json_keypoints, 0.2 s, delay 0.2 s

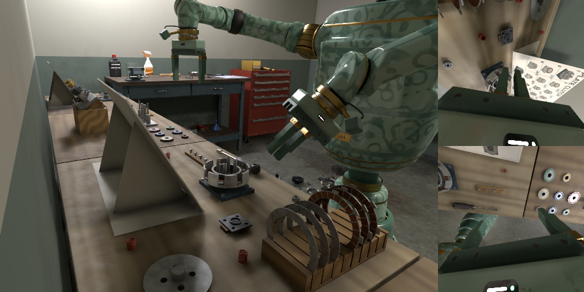R 501 -367 261, 0 0 -100, 36 -93 1, 110. L 522 113 154, 57 -35 -75, 72 -22 65, 13. Base. Camera 907 526 342, -49 -82 -31, -86 51 2
{"right": {"points": [500.1, -366.6, 381.2, 477.4, -306.4, 260.8, 523.7, -427.9, 261.6]}, "left": {"points": [454.2, 155.1, 243.7, 534.2, 109.3, 165.1, 510.1, 116.5, 143.5]}, "base": [0.0, 0.0, 0.000]}

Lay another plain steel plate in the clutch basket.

{"right": {"points": [500.2, -366.6, 381.2, 477.4, -306.4, 260.8, 524.0, -427.8, 261.6]}, "left": {"points": [515.2, 212.1, 282.0, 563.5, 195.5, 172.2, 531.9, 199.1, 162.8]}, "base": [0.0, 0.1, 0.000]}
